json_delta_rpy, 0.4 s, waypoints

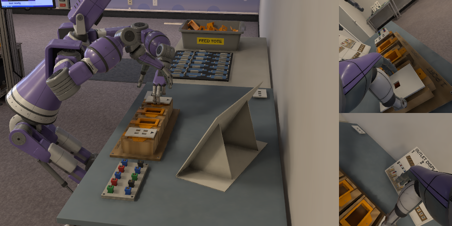R 431 -360 248, 0 0 -100, 100 0 0, 96, tips 15 -12 123, 21 106 124, 4 106 125, -13 107 122. L 460 -89 83, 0 -1 -100, 24 97 -1, 68, tips 15 -5 124, 24 -88 125, 6 -88 125, -10 -43 56. Base. Camera 370 -2047 843, 7 92 -39, 100 -7 0

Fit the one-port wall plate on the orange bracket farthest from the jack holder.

{"right": {"position": {"x": 0.5, "y": 0.1, "z": 0.2}, "rotation": {"roll": 0.1, "pitch": 0.2, "yaw": 0.0}, "thumb": {"thumb_x": -0.1, "thumb_y": 0.1, "thumb_z": 0.0}, "index": {"index_x": 0.0, "index_y": -0.1, "index_z": 0.0}, "middle": {"middle_x": 0.0, "middle_y": -0.1, "middle_z": 0.0}, "ring": {"ring_x": 0.0, "ring_y": -0.2, "ring_z": 0.1}}, "left": {"position": {"x": 0.1, "y": 0.0, "z": -0.2}, "rotation": {"roll": 0.7, "pitch": -0.1, "yaw": -0.4}, "grip": 0.81, "thumb": {"thumb_x": 0.0, "thumb_y": 5.9, "thumb_z": 0.0}, "index": {"index_x": 0.0, "index_y": -6.9, "index_z": 0.0}, "middle": {"middle_x": 0.0, "middle_y": -6.9, "middle_z": 0.0}, "ring": {"ring_x": 0.0, "ring_y": 1.0, "ring_z": 2.0}}, "base": {"forward": -0.3, "left": -0.1, "turn_left": 0.0}}
